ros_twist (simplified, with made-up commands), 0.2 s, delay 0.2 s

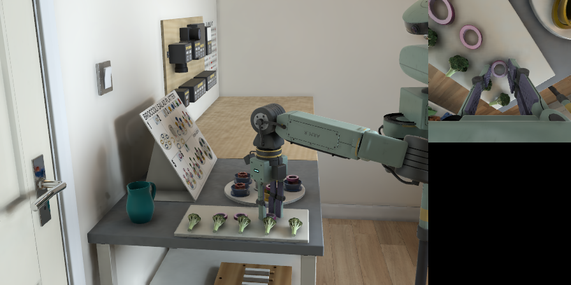R 616 183 35, 0 0 -100, -75 -67 0, 34. Base. Camera 647 1368 545, 9 -96 -26, -100 -8 -3

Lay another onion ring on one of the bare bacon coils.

twist: {linear: {x: 0.045, y: -0.180, z: 0.137}, angular: {x: -0.01, y: -0.01, z: 0.01}}
gripper: {position: 0.029}
cmd_vel: {linear: {x: 0.000, y: 0.000}, angular: {z: 0.00}}
